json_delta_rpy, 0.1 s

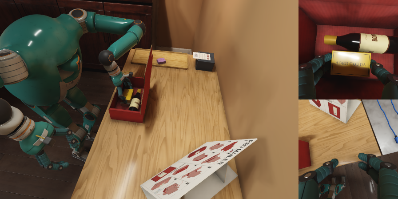R 438 -413 975, 43 14 -89, -3 -99 -17, 45, tips 0 -31 146, 12 31 147, -12 31 147. L 442 29 828, 34 7 -94, 18 -98 0, 81, tips 0 55 146, 12 -42 147, -12 -45 147. Base. Camera 747 -567 1499, -19 65 -73, 95 31 3

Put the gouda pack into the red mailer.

{"left": {"thumb": {"thumb_x": 0.0, "thumb_y": 4.0, "thumb_z": 0.0}, "index": {"index_x": 0.0, "index_y": -5.0, "index_z": 0.0}}}
